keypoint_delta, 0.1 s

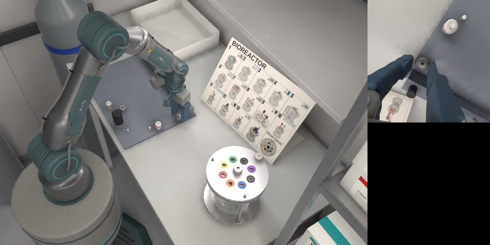R -31 1182 945, 0 100 -1, -75 0 66, 36. Base. Camera 1223, 0 80 60, 100 0 0

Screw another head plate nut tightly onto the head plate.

R500518500 B500500500
